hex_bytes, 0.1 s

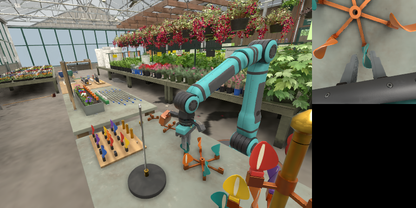R 126 438 583, 3 100 4, -66 5 -75, 26. Base. Camera 509, -2 35 94, 100 5 0

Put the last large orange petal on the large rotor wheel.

784829766800800800C37800800800
